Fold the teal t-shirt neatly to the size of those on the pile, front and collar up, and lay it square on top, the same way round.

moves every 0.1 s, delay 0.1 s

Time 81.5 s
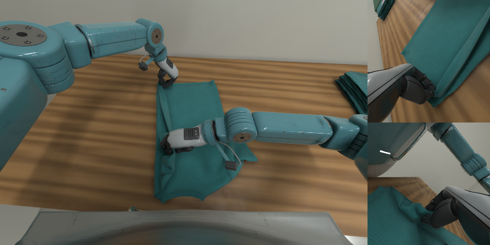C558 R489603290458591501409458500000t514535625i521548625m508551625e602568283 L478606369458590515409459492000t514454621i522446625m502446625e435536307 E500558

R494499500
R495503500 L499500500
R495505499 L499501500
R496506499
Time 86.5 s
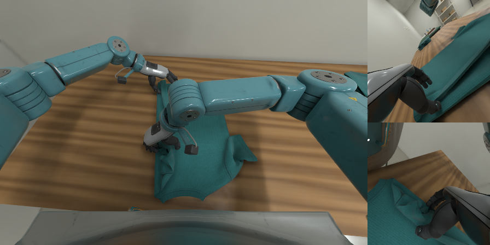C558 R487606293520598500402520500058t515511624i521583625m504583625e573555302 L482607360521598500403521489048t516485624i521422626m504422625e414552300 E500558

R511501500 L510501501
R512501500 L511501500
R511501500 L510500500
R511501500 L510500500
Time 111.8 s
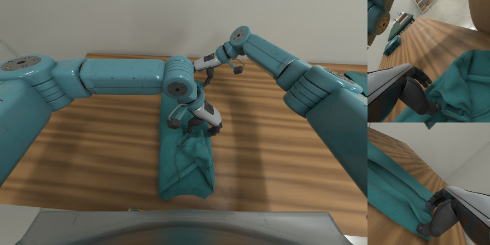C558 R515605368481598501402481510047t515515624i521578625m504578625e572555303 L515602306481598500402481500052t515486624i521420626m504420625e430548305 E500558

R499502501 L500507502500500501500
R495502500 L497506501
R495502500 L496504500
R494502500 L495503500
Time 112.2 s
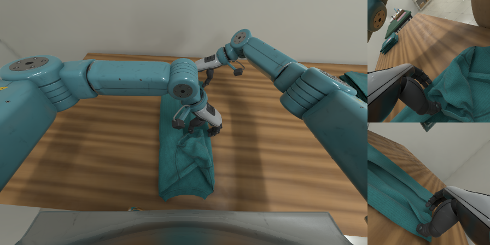C558 R514606368479598500403479510047t515515624i521578625m504578625e570555303 L515604307479598500402479500052t515486624i521420626m504420625e429549305 E500558

R493501500 L493502500
R492501500 L490501499
R491501500 L488500498
R491501500 L487500499
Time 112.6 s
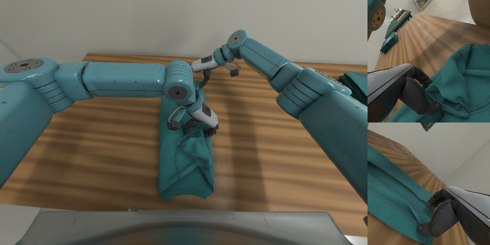C558 R511606368479598500403479510047t515515624i521578625m504578625e567555303 L511605307479598500402479500052t515486624i521420626m504420625e425549304 E500558

R491500500 L487501499
R492500500 L488501499
R492501500 L489500499
R492501500 L489500499
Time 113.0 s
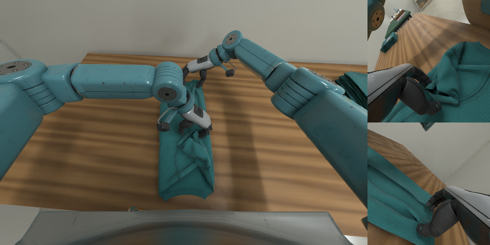C558 R507607368479598500403479510047t515515624i521578625m504578625e564555303 L506605306479598500402479500052t515486624i521420626m504420625e420549303 E500558

R493500500 L488500499
R493500500 L488500499
R493501500 L489500499
R493501500 L489501498
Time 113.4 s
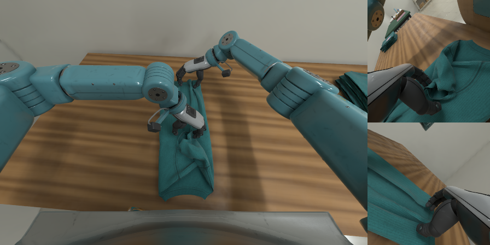C558 R504607368479598500403479510047t515515624i521578625m504578625e561555303 L501605306479598500402479500052t515486624i521420626m504420625e415549301 E500558

R494500500 L488501498
R493500500 L488500498e489496497
R493500500 L488500499
R494500500 L489500499
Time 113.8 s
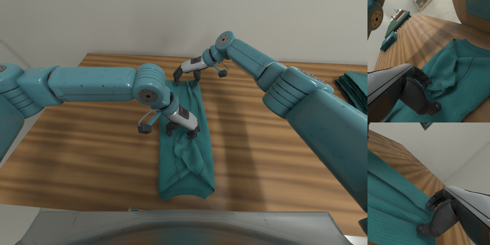C558 R501607368479598500403479510047t515515624i521578625m504578625e559555303 L496605305479598500402479500052t515486624i521420626m504420625e410548300 E500558

R494500500 L489500498
R494500500 L489500498
R494500500 L488500498
R494500500 L488500498
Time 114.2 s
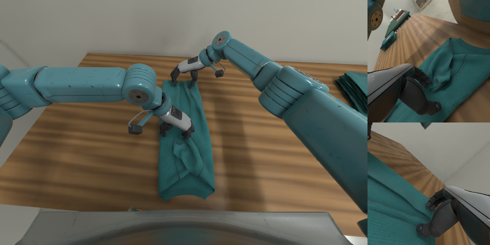C558 R499607368479598500403479510047t515515624i521578625m504578625e556554304 L491605304479598500402479500052t515486624i521420626m504420625e406548297 E500558

R494500500 L489500498
R494499500 L489500498
R495499500 L488500499
R495499500 L488499498
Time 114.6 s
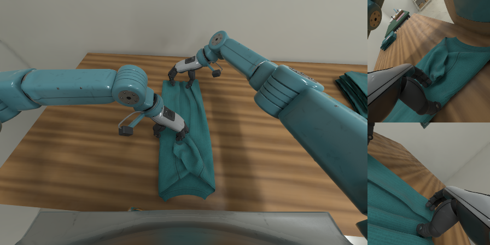C558 R496607368479598500403479510047t515515624i521578625m504578625e554553303 L486605303479598500402479500052t515486624i521420626m504420625e401548295 E500558

R494499500 L490499498
L493500499
hold
L500500500
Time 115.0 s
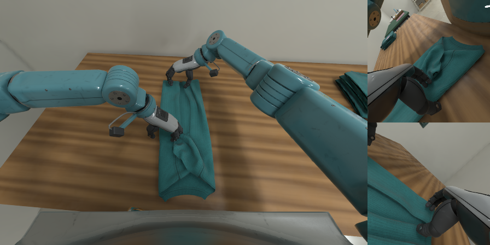C558 R495606368479598500403479510047t515515624i521578625m504578625e552553303 L482605303479598500402479500052t515486624i521420626m504420625e398548293 E500558

hold
R500499500500501500500t500503500i500498500m500497500 L500499500t500496500i500503500m500502500
R503495498500503499500t500505500i500496500m500495500e521500501 L499495500501497499500t500494500i500505500m500508500
R506490495499504498500i500496500m500495500e533499501 L497491500501493498500i500505500m500505500
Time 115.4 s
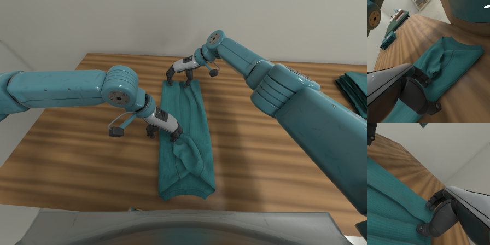C558 R495606368479598500403479511045t515516624i521577625m504576625e556553304 L482605303479598500402479500049t515485624i521421626m504421625e398547293 E500558

R507487493499505498500t500504500i500495500m500495500e535497501 L496488500501492498500t500496500i500506500m500505500
R507487493499505499500t500503500i500496500m500497500e531496500 L496489501501492498500t500496500i500506500m500504500
R507487492499505499500t500503500e527495498 L497489501502492498500
R507488491499506498500m500499500 L498490500502492498500t500501500m500500501
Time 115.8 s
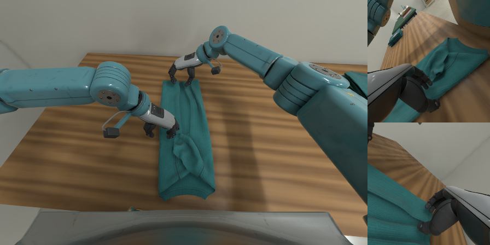C558 R498601365482598501403482519035t515521624i521571625m504571625e569552304 L481600303483598500402483487036t515479624i521428626m504428625e394545290 E500558

R507489491499506498500t500509499i500495499m500497499 L497491500501491499500t500494499i500505499m500502500
R507491491499505499500t499500500i501500500m500499500 L498493500501492499500t500499500i500500499m500501500
R506494491498505499500t500505499i500496499m500498499 L499495501502492498500t500497500i500502500
R506497490498506498500t500497501i500502501m500502501 L499496500501492498500t500501501i500498501
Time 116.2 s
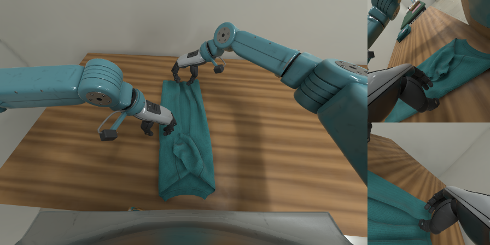C558 R501596361485599501405485527028t515526624i521569625m504569625e578549302 L480597303485599500404485475031t515476624i521431625m504429625e392544289 E500558

R506498489499507498500 L499498500501491498500
R507499488499509499500 L500500500501490499500
R507500488499510499500 L500500500501490499500
R506500487499510499500 L500500500501490499500
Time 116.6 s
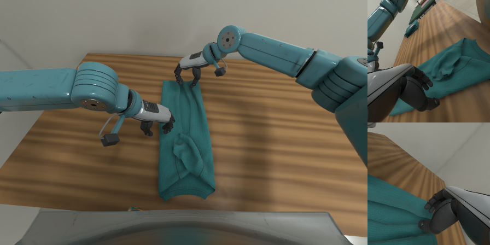C558 R504596356487599501409488539032t515523624i521570626m504570626e586546301 L480596303487599499408488462032t515477625i521430626m504429625e391545288 E500558

R505500486499509499500e516488495 L500500501501490499500e500499500
R506500486499509499500e514488496 L500500501501490499500
R506499486499510499500 L501500500501490498500
R506500485499510499500 L501501500500490498500
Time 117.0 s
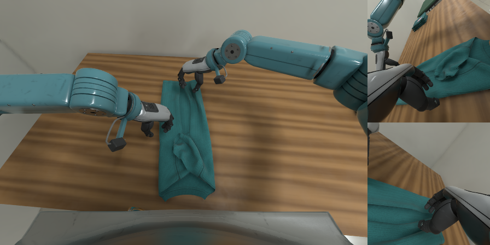C558 R506596351489599501415490552032t515523625i521570626m504571626e593542299 L480596303489599499415490448032t515477625i521430626m504429625e391546288 E500558

R506500484499510498500 L501500500500491499500
R506500483499510498500 L501500500501491499500
R506500483499510499500 L501500500501490499500
R506501483499510499500 L501500500501490499500
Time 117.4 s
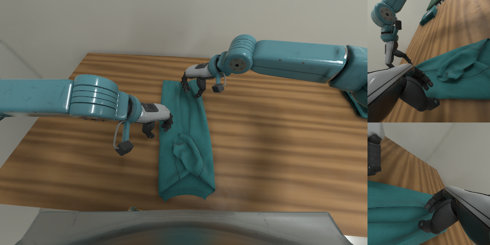C558 R509595344491600502424492564032t515523625i521570626m504571626e597540296 L480596303492600499423493436032t515477625i521430626m504429625e392548289 E500558

R505501482499510498500 L502500500501490499500
R505500481499510498500 L502500501501490499500
R505500480499510499500 L502500500501490499500
R506500480499510499500 L502500500500490498500
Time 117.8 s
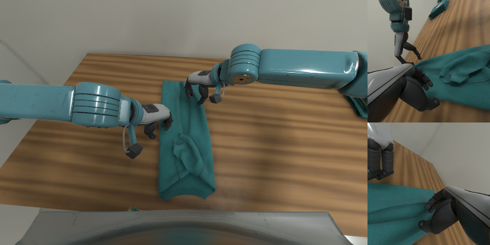C558 R511596336494600502434494575032t515523625i521570626m504571626e600541294 L481596304494600499434495425032t515477625i521430626m504429625e395550290 E500558

R506500480499510498500 L503500500500490498500
R505500479499510498500e502499499 L503500500501490499500
R505500478499510499500 L503500500501490499500
R506500478499510499500 L503500500501490499500
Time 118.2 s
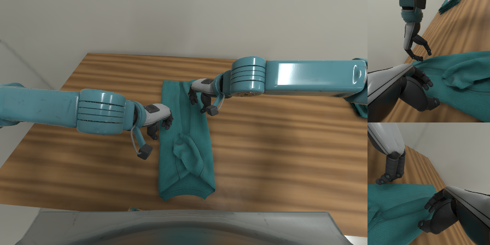C558 R514596327496600502446496584032t515523625i521570626m504571626e602542293 L482596304496600499446497416032t515477625i521430626m504429625e398552292 E500558

R505500477499510498500 L503500500501490499500e510502506
R505500477499510498500 L504500500501490499500
R505500476499509498500 L504500500501491499500
R505500476499509498500 L505500500501491499500
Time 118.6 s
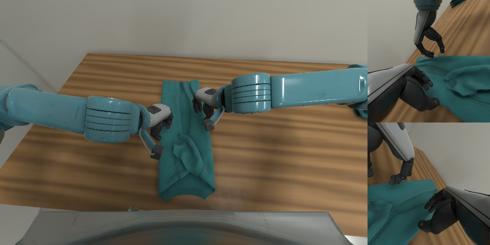C558 R516596317498600501459498591032t515523625i521570626m504571626e601543294 L484596304498600499459499409032t515477625i521430626m504429625e403553294 E500558

R504500475499510498500 L505500500501490499500
R504501476499509499500e490502505 L505500500501490499500
R503500485499506499500 L503500500500494499500
hold
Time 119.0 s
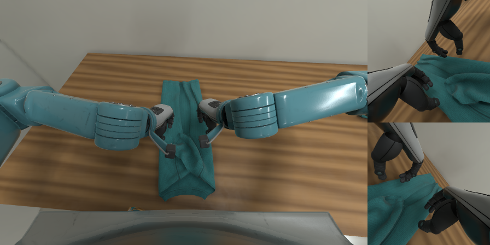C558 R518596307499600501472499596032t515523625i521570626m504571626e598544295 L486596304500600500472500404032t515477625i521430626m504429625e408556296 E500558

hold
hold
B496500500
B485500500
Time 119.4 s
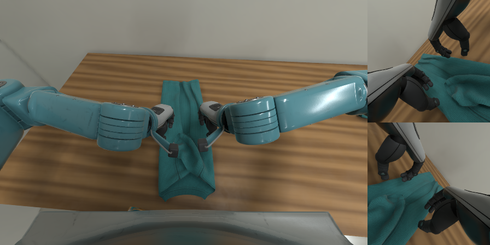C558 R518596306500600500473500596032t515523625i521570626m504571626e597544295 L486596304500600500472500404032t515477625i521430626m504429625e408556296 E500558

B470500500
B457500500
B448500500
B445500500
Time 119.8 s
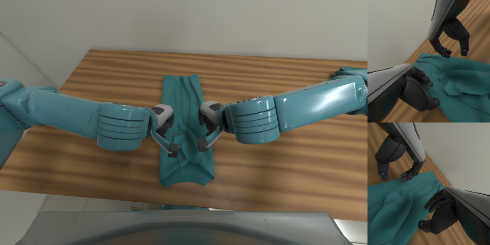C558 R518596306500600500473500596032t515523625i521570626m504571626e598544292 L486596304500600500472500404032t515477625i521430626m504429625e408556293 E500558

B447500500
B454500500
B465500500
B480500500
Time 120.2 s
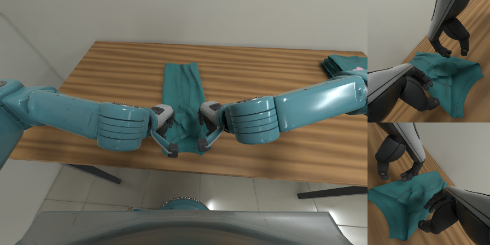C558 R518596306500600500473500596032t515523625i521570626m504571626e598544295 L486596304500600500472500404032t515477625i521430626m504429625e408556295 E500558

hold
hold
hold
hold
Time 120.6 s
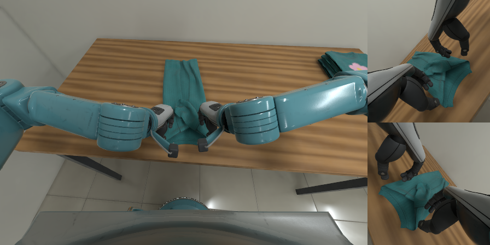C558 R518596306500600500473500596032t515523625i521570626m504571626e598544295 L486596303500600500472500404032t515477625i521430626m504429625e408556296 E500558

hold
hold
R500503500 L500503500
R500505500 L500505500
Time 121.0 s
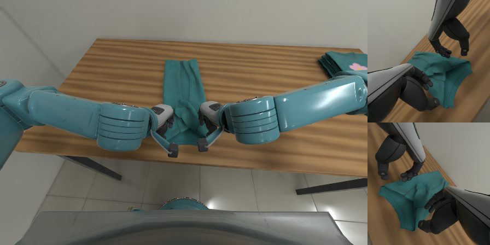C558 R518596306500600500473500596032t515523625i521570626m504571626e598544295 L486596304500600500472500404032t515477625i521430626m504429625e408556296 E500558

R500509501 L500509501
R500512501 L500512501
R500515501 L500514500
R500516500 L500516500
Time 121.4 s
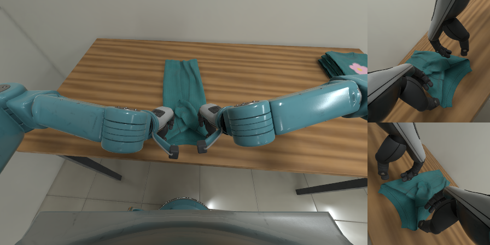C558 R518600306500600500473500596032t515523625i521570626m504571626e598548295 L486600304500600500472500404032t515477625i521430626m504429625e407559295 E500558

R500516501 L500517501
R500516501 L499517501
R501515501 L499515501
R500514500 L499513500
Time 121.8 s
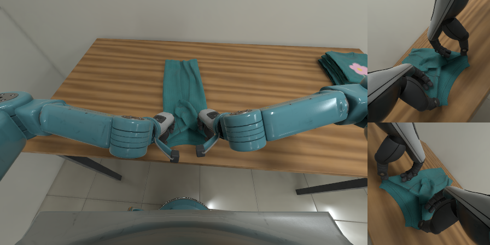C558 R518607307500600500473500596032t515523625i521570626m504571626e598552294 L486607304500600500472500404032t515477625i521430626m504429625e406562293 E500558

R500510500 L500510500
R500507500e500501500 L500507501
Li500499499
Ri500501500
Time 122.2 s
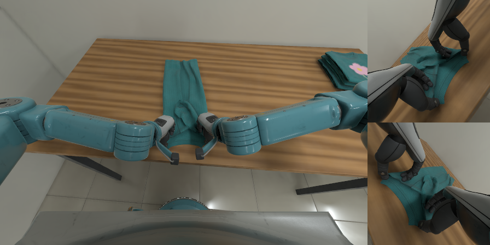C558 R518610307500600501473499596031t515523625i521569625m504570625e598553294 L486611305501600501472501404031t515477625i521431626m504430625e406564292 E500558

Li500498500
hold
Rt500504500i500498500m500498500 Lt500496500i500500501m500501501
R500503500t500506500i500496500m500495500 Lt500493500i500503501m500504501
Ri500496500 Li500504501
